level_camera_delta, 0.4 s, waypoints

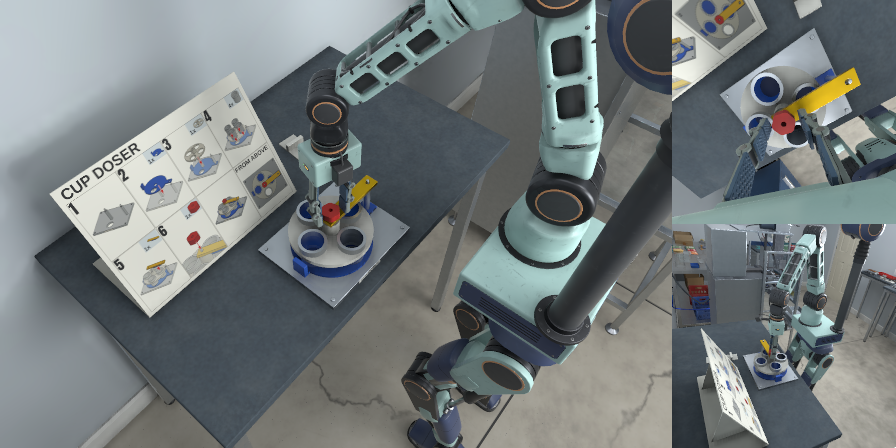R -13 833 648, 0 100 1, 84 -1 54, 50. Base. Camera 959, 0 81 59, 100 0 0

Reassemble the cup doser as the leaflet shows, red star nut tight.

R500500500500400499500 B500500500
